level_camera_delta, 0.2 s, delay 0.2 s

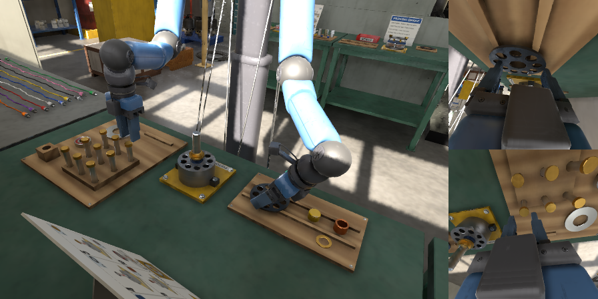R -252 410 682, 1 100 0, -84 1 55, 34. L 140 491 538, -43 82 39, -67 0 -74, 82. Base. Camera 516, 3 55 83, 100 -5 0

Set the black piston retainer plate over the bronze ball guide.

R498502501500500500500 L500500500500500500490 B500500500
